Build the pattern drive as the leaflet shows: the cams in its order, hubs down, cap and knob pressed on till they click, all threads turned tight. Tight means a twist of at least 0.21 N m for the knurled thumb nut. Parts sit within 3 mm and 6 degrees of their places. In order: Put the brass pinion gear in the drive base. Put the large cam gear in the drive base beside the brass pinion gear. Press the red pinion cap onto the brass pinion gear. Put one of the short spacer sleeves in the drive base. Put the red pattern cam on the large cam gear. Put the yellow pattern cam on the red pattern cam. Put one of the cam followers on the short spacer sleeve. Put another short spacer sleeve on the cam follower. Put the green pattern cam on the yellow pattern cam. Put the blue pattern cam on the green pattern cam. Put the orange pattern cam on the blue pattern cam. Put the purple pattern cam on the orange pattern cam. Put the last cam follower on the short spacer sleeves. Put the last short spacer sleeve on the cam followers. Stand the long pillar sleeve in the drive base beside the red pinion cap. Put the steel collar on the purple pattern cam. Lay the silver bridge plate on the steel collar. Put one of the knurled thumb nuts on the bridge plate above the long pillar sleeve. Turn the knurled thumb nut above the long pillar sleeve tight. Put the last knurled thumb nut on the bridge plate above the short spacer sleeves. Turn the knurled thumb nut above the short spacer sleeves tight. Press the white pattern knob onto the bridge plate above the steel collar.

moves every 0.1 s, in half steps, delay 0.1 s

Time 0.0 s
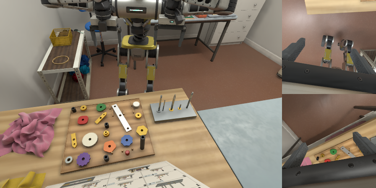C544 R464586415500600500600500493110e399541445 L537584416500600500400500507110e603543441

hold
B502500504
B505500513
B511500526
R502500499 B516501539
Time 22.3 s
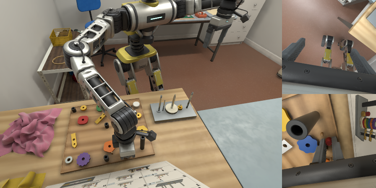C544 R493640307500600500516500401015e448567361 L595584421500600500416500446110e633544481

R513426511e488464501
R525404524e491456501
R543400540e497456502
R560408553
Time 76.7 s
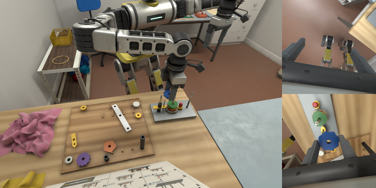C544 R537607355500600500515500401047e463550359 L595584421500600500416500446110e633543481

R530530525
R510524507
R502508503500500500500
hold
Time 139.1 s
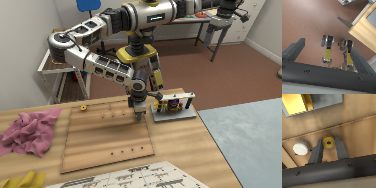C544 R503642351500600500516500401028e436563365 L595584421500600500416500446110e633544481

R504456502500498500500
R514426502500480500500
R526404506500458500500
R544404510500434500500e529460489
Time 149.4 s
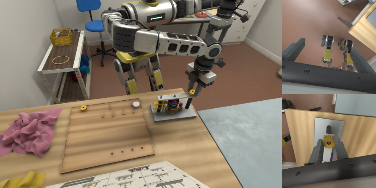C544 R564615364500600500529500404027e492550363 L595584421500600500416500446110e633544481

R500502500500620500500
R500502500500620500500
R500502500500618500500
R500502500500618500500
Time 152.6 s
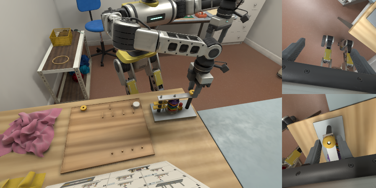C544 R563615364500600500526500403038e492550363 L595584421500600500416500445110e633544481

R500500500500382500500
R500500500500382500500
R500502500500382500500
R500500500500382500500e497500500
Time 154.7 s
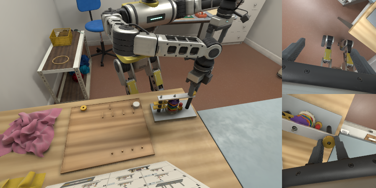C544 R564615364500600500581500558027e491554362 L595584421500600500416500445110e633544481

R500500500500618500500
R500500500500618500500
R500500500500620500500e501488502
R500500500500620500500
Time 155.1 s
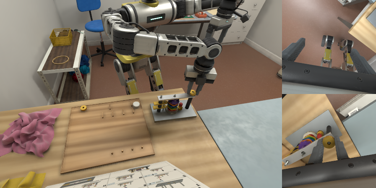C544 R564615364500600500597500474027e492553362 L595584421500600500416500446110e633544481

R500500500500618500500
R500500500500618500500
R500500500500618500500
R500500500500618500500e502486503
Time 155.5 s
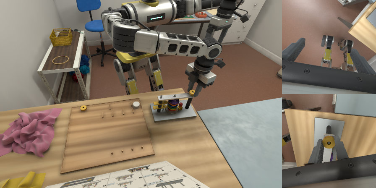C544 R564615364500600500529500404027e492551362 L595584421500600500416500446110e633544481

R500500500500620500500
R500500500500620500500
R500500500500618500500
R500500500500618500500
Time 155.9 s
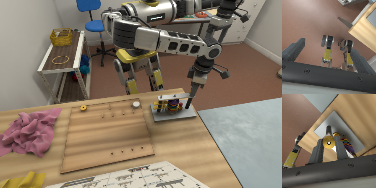C544 R564615364500600500444500417027e492548363 L595584421500600500416500446110e633544481

R500500500500618500500
R500500500500618500500e502480506
R500500500500618500500
R500500500500620500500
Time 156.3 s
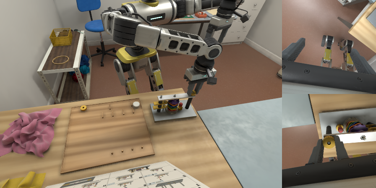C544 R564615364500600500400500492027e493545364 L595584421500600500416500445110e633544481

R500500500500620500500
R500500500500618500500
R500500500500616500500
R500500500500606500511
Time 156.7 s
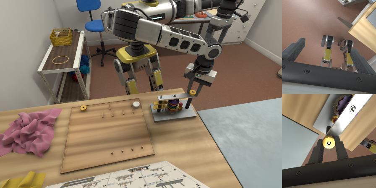C544 R564615364500600500424500565027e493543365 L595584421500600500416500446110e633544481

R500500500500566500500
hold
hold
R500500500500492500500
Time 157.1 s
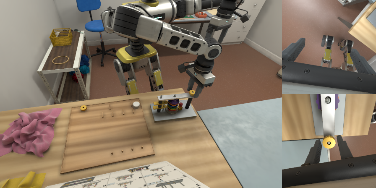C544 R564615364500600500465500594038e494541365 L595584421500600500416500446110e633544481

R500500500500450500500
R500502500500406500500
R500502500500386500500
R500500500500382500500
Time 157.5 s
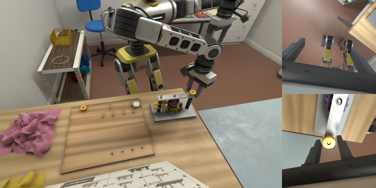C544 R564615364500600500426500567038e493544364 L595584421500600500416500446110e633544481

R500500500500380500500e498508497
R500500500500382500500
R500500500500382500500
R500500500500382500500
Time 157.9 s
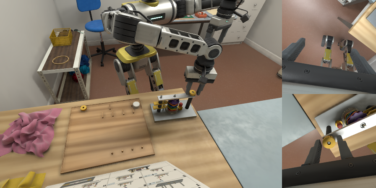C544 R564615364500600500400500496038e493546364 L595584421500600500416500446110e633543481

R500500500499382498500
R500500500500382500500
R500500500500382500500
R500500500500380500500
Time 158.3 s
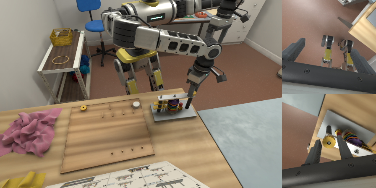C544 R563615364500600500441500420038e492549363 L595584421500600500416500446110e633544481

R500500500500380500500
R500500500500382500500e497502500
R500500500500382500500
R500500500500382500500
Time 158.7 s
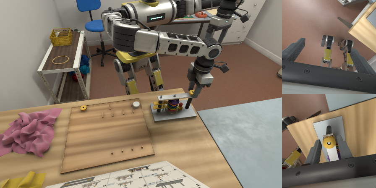C544 R563615364500600500536500407038e492551362 L595584421500600500416500445110e633544481

R500500500500382500500
R500500500500382500500
R500500500500382500500
R500500500500382500500
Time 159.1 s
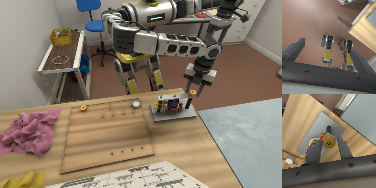C544 R563615364500600500591500460038e492553362 L595584421500600500416500446110e633544481

R500500500500382500500
R500502500501382502500
R500500500500380500500e503500500
R500500500500382500500
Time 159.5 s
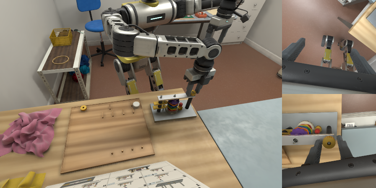C544 R563615364500600500589500546038e491555362 L595584421500600500416500446110e633544481

R500500500500388500500
R500500500500400500462
R500500500500438500500
R500500500500478500500
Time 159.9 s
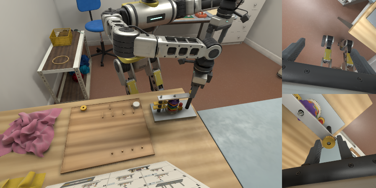C544 R564615364500600500526500597028e491556362 L595584421500600500416500446110e633544481

hold
hold
hold
R500500500500546500500
R500500500500594500500
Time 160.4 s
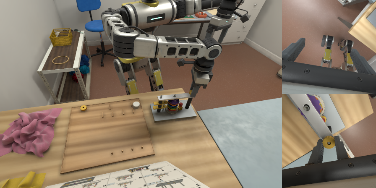C544 R564615364500600500516500599027e491556362 L595584421500600500416500446110e633544481

R500500500500614500500
R500500500500618500500e501486502
R500500500500618500500
R500500500500618500500
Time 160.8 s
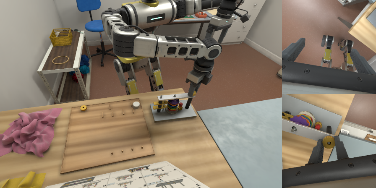C544 R564615364500600500587500549027e491554362 L595584421500600500416500446110e633544481

R500500500500618500500
R500500500500618500500
R500500500500618500500
R500500500500620500500
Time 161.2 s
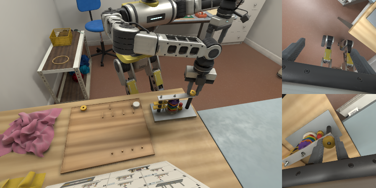C544 R564615364500600500596500474027e492553362 L595584421500600500416500446110e633544481

R500500500500620500500
R500500500500618500500e502484503
R500500500500618500500
R500500500500618500500
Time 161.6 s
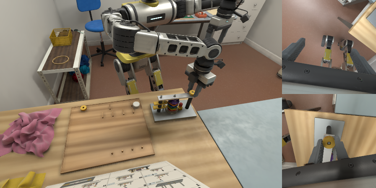C544 R564615364500600500540500408027e492551362 L595584421500600500416500446110e633544481

R500500500500618500500
R500500500500620500500
R500500500500620500500
R500500500500618500500
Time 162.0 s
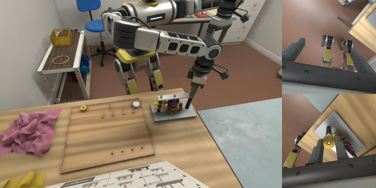C544 R564615364500600500453500412027e492549363 L595584421500600500416500446110e633544481

R500500500500618500500
R500500500500618500500e503482505
R500500500500618500500
R500500500500620500500
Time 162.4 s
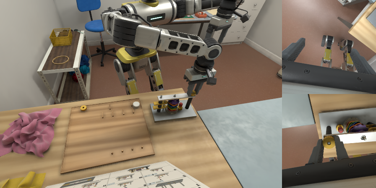C544 R564615364500600500402500481027e493547364 L595584421500600500416500446110e633544481

R500500500500620500500
R500500500500618500500
R500500500500616500500
R500500500500606500511
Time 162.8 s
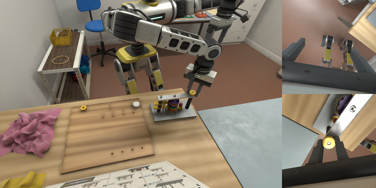C544 R564615364500600500431500573027e494543365 L595584421500600500416500446110e633544481

R500500500500566500500
hold
hold
R500500500500492500500
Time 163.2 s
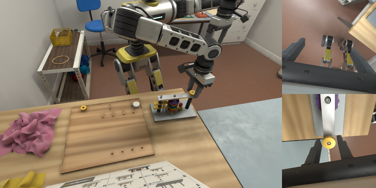C544 R564616364500600500465500594038e494542365 L595584421500600500416500446110e633544481

R500500500500450500500
R500500500500406500500e496506498
R500500500500386500500
R500500500500382500500
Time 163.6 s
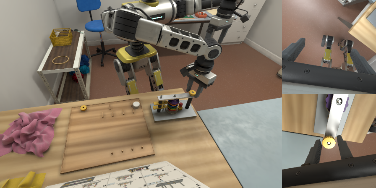C544 R564616364500600500434500575038e494543365 L595584421500600500416500446110e633544481

R500500500500380500500
R500500500500382500500
R500500500500382500500
R500500500500382500500
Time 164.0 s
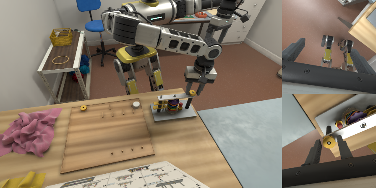C544 R564615364500600500400500496038e493546364 L595584421500600500416500446110e633544481

R499500498500382500500
R500502500500382500500
R500500500500382500500e499506498
R500500500500380500500
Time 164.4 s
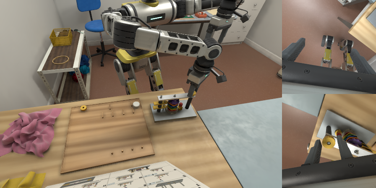C544 R564615364500600500441500420038e492550363 L595584421500600500416500446110e633544481

R500500500500380500500
R500502500500382500500
R500500500502382499500
R500500500500382500500
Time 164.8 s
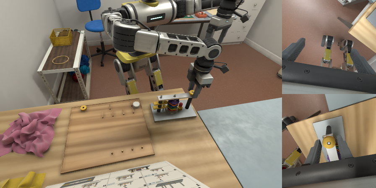C544 R564616364500600500536500407038e492552362 L595584421500600500416500446110e633544481

R500500500500382500500e500502500
R501500502500382500500
R500500500500382500500
R500500500500382500500
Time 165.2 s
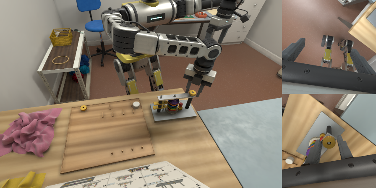C544 R564616364500600500595500470038e492553362 L595584421500600500416500446110e633544481

R500500500500382500500
R500500500500382500500
R500500500500380500500
R500500500500382500500
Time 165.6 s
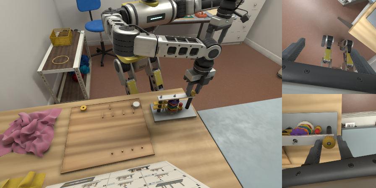C544 R564615364500600500583500555038e491555362 L595584421500600500416500446110e633544481

R500500500500388500500
R500500500500400500462e503500500
R499500498498438501500
R500500500498478501500
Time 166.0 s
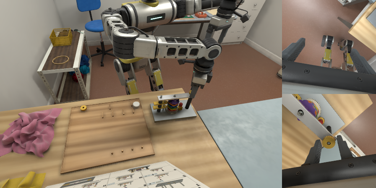C544 R564616364500600500526499597036e491556362 L595584421500600500416500446110e633544481

R500500500500496500500
hold
hold
R500500500500550500500
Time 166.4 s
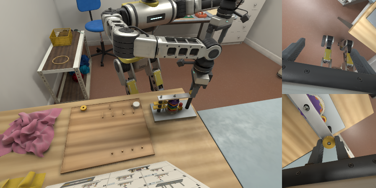C544 R563616364500600500516500599028e491556362 L595584421500600500416500446110e633544481

R500500500500600500500
R500500500500618500500
R500500500500618500500
R500500500500618500500e501488502
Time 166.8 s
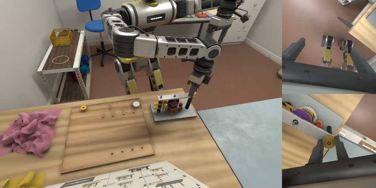C544 R564616364500600500568500573027e491556362 L595584421500600500416500446110e633544481

R500500500500618500500
R500500500500618500500
R500500500500618500500
R500500500500620500500
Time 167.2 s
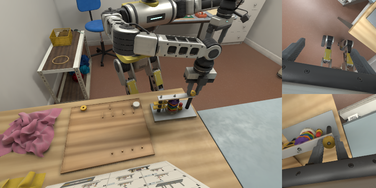C544 R564616364500600500598500482027e492554362 L595584421500600500416500446110e633544481

R500500500500620500500
R500500500500618500500e500484503
R500500500500618500500
R500500500500618500500
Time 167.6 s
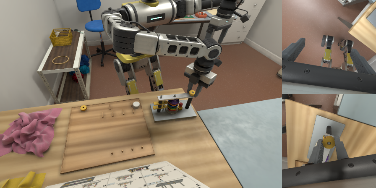C544 R564616364500600500547500412027e492551362 L595584421500600500416500446110e633544481

R500500500500616500500
R500500500500606500500
R500500500500592500500
R500500500500588500500
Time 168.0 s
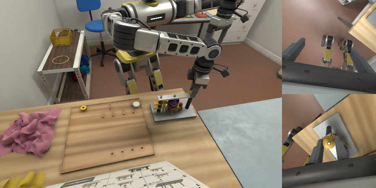C544 R564616364500600500467500405027e492550363 L595584421500600500416500446110e633544481

R500500500500588500500
R500500500500588500500
R500500500500588500500
R500500500500588500500e502486503
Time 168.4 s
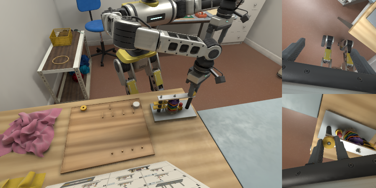C544 R564616364500600500416500445027e492549363 L595584421500600500416500446110e633544481

R500500500500588500500
R500500500500588500500
R500500500500586500500
R500500500500482500500
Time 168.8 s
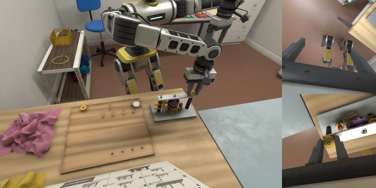C544 R564616364500600500400500505028e493546364 L595584421500600500416500446110e633544481

hold
hold
hold
hold
R500500500500516500500
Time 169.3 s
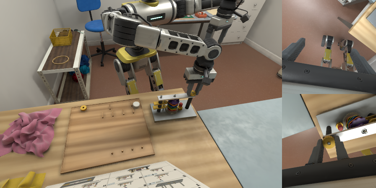C544 R564616364500600500400500490027e493547363 L595584421500600500416500446110e633544481

R500500500500528500500
R500500500500524500500
hold
hold
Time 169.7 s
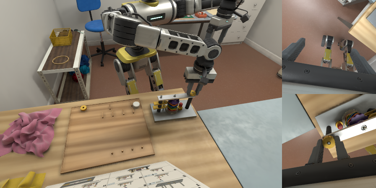C544 R564616364500600500400500502028e493547363 L595584421500600500416500446110e633544481

R499500498500506500515
hold
hold
hold
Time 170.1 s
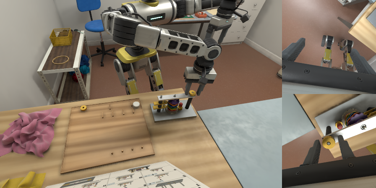C544 R563616364500600500400500504042e493547363 L595584421500600500416500446110e633544481

R501496502
R500478500
R492460499
R450462499500498500500
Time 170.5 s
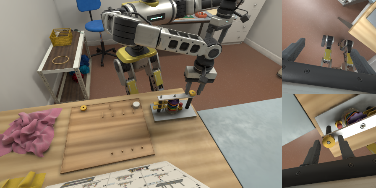C544 R563612364500600500400500504042e491545364 L595584421500600500416500446110e633544481

R404476500500494500500
R377492497500486500500
R367504496501476502500e372496493
R366512498501466502500
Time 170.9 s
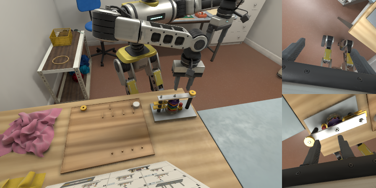C544 R542608363500600500400500497042e467542361 L595584421500600500416500446110e633544481

R366516498501460502500
R364518496501454502500
R366520498501448502497
R366524498500444500500
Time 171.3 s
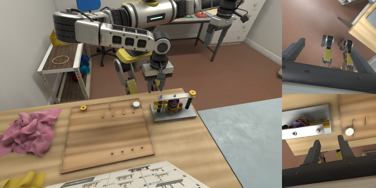C544 R517611363500600500404500471042e445546364 L595584421500600500416500446110e633544481

R366526498498444501500
R366526498500446503500
R368528498500446503500
R368530498501450502500
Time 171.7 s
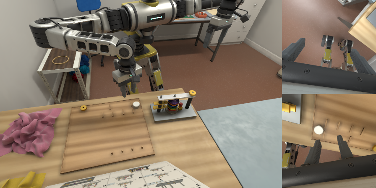C544 R488616362501600500424500435039e417557379 L595584421500600500416500446110e633544481

R367532496501456502500e424564618
R367536496500466503500
R372538496498474501500
R376542498501484502500
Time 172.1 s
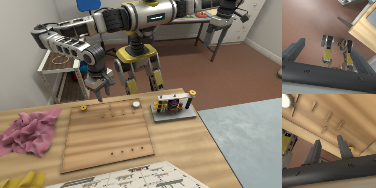C544 R456624362501600500450500413039e399573410 L595584421500600500416500446110e633543481

R387546497501492502500e484524580
R420546498
R456540500
R480524500
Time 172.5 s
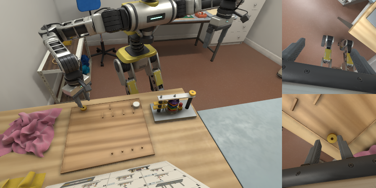C544 R437632361501600500455501411039e396576421 L595584421500600500416500446110e633544481

R494508499
hold
hold
hold
R500512500
